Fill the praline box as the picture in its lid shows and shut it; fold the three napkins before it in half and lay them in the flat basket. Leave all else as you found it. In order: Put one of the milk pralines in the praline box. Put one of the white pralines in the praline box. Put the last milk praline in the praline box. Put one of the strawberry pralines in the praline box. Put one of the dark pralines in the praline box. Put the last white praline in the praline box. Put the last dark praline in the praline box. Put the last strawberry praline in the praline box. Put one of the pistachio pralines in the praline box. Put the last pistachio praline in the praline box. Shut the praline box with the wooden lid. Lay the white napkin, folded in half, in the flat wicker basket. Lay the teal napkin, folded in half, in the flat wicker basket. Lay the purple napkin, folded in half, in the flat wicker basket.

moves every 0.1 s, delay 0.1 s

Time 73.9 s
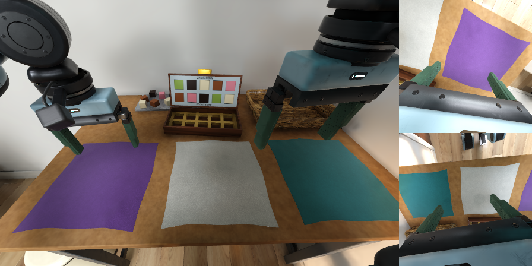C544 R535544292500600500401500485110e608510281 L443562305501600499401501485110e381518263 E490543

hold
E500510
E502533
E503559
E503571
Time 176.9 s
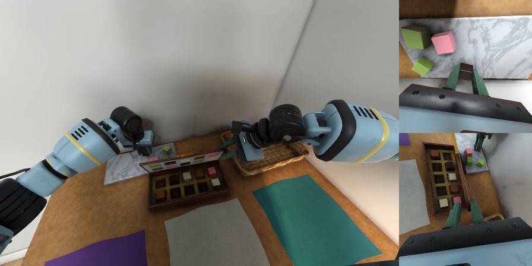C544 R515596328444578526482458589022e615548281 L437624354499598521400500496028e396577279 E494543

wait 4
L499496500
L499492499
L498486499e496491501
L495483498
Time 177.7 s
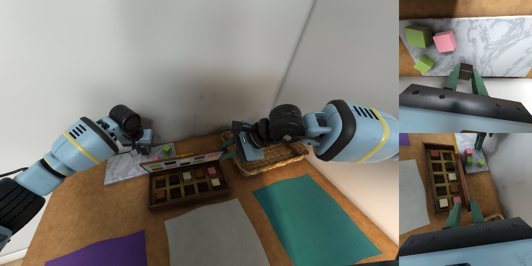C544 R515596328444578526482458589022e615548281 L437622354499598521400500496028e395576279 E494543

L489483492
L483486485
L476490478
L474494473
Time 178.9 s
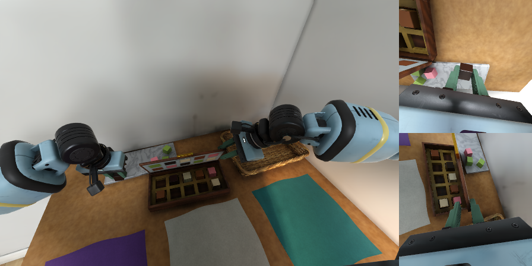C544 R515596328444578526482458589022e615549281 L426612316498598521401500490028e370574258 E494543

L516499465499497500500
L525499472500497500500
L533499479500496500500e514504517
L538500485500496500500e517494527
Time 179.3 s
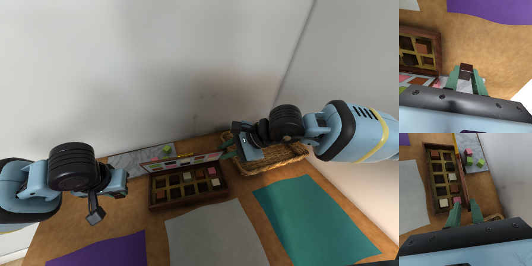C544 R515596328444578526482458589022e615549281 L436612300496598521401500483028e371577258 E494543

L541500492e521490533
L541500498499499500500e526489535
L540501506e529485535
L541501513e532488533
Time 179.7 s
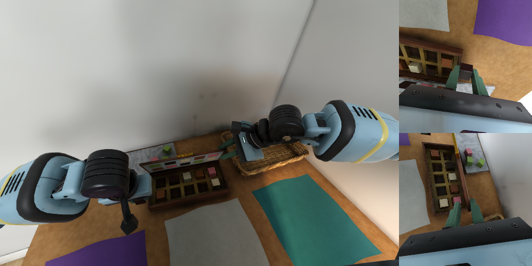C544 R515597328444578526482458589022e615549281 L452612298495598520402499481028e379573269 E494543

L541501515500500499500e534488530
L541501515e536491526
L540500515e538497522
L539502514e538501517
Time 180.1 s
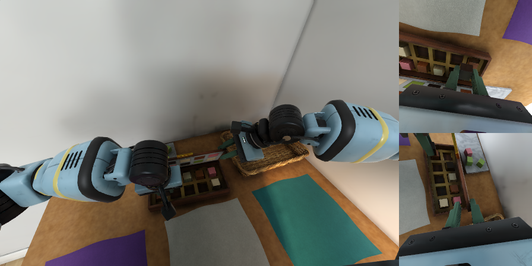C544 R515597328444578526482458589022e615549281 L470613304496598520402500480028e395568282 E494543

L536503513
L531505512
L520512509
L510515506
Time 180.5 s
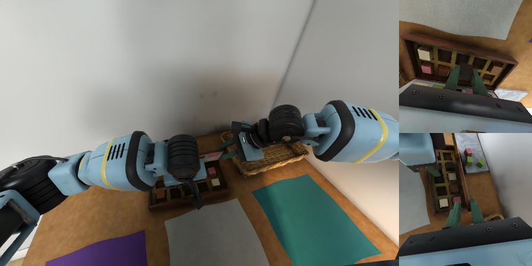C544 R515597328444578526482458589022e615549281 L485616310496598520402500480028e412570288 E494543

L504512503
L502508502
hold
hold
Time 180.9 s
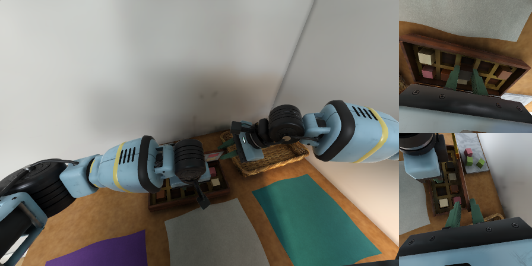C544 R515597328444578526482458589022e615549281 L487620311496598520402500481028e414572288 E494543

hold
L499501500
L500502500
L500504500
L500505500
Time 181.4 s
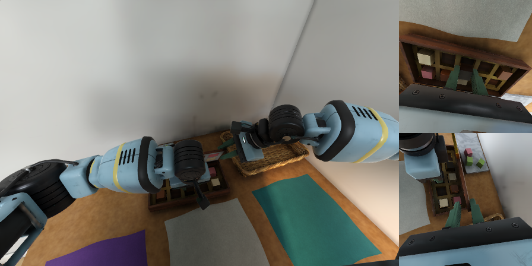C544 R515597328444578526482458589022e615549281 L487621311496598520402500481028e414572288 E494543

L499506499
L499506499
L500506499
L500505500
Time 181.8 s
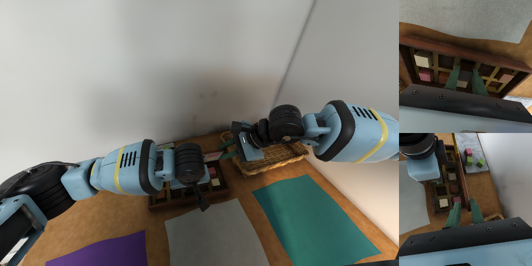C544 R515597328444578526482458589022e615549281 L486623310496598520402500481028e413574287 E494543

L500505500
L500504500
L500503500
L500503500
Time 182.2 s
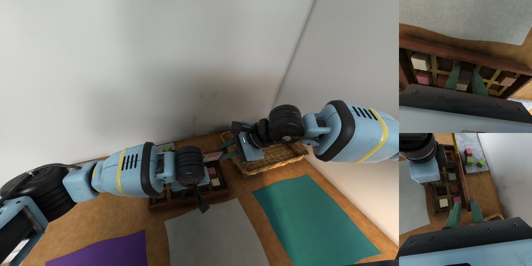C544 R515597328444578526482458589022e615549281 L486625310496598520402500481028e413575287 E494543

L500503500
L500502500
L500500500
hold
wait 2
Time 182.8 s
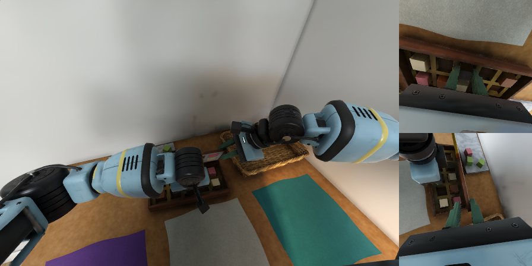C544 R515597328444578526482458589022e615549281 L486626310496598520402500481028e413575287 E494543

hold
hold
L500499500
hold
hold
L500499500500501500509
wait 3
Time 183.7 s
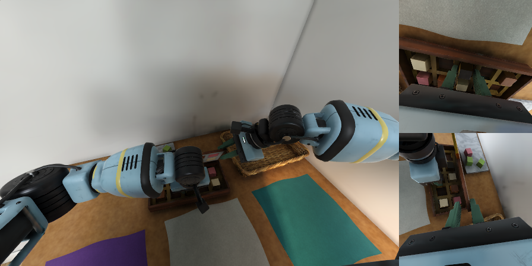C544 R515597328444578526482458589022e615549281 L486625310496598520402500482037e413575287 E494543

hold
hold
L500497500
L500492500
L500485499
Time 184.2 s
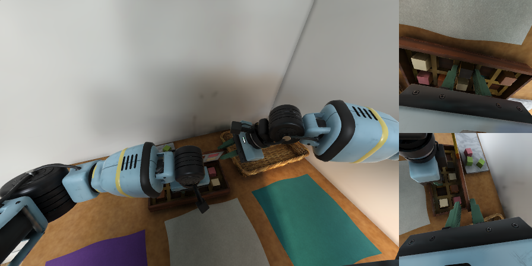C544 R515597328444578526482458589022e615549281 L486624310496598520402500481037e413574287 E494543

L499481498
L495481496
L487483494
L475489490501502501500
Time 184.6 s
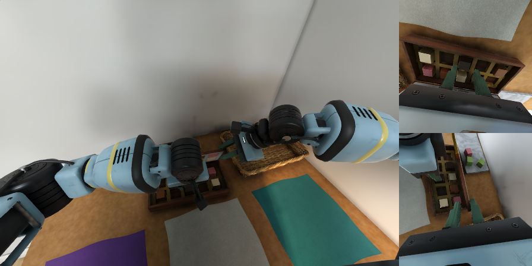C544 R515597328444578526482458589022e615549281 L483616309496598520402500482037e411571287 E494543

L463494487
L459498486500502500500e458494484
L458499485500503500500
L458498485501503500500
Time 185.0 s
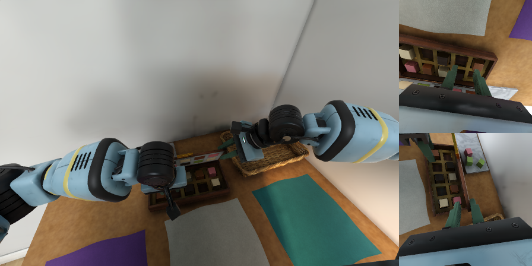C544 R515597328444578526482458589022e615549281 L469614304497598521401500485037e398569283 E494543

L459498485501503500500
L460498486500503501500
L462499489500504501500
L469499497501508500500
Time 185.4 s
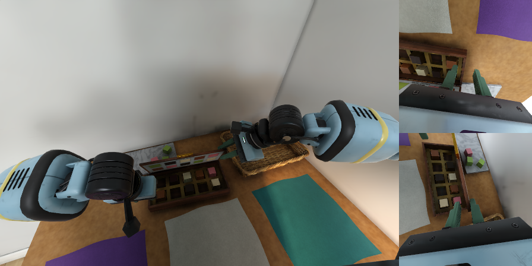C544 R515597328444578526482458589022e615549281 L450613297497597523401500490037e379567272 E494543

L476500504501514500500
L481500508500517501500
L482500509500516501503e484488484
L483500509501516500500
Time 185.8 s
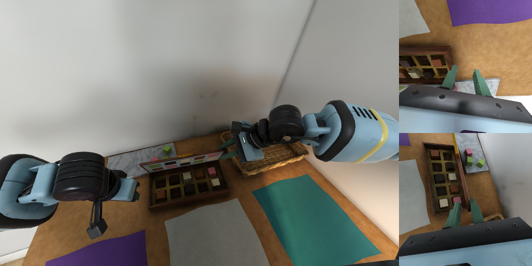C544 R515597328444578526482458589022e615549281 L440613299502597524401500511037e368564261 E494543

L483500510501517500500
L483500510501517500500
L483500509501517500500
L484500511501517500500
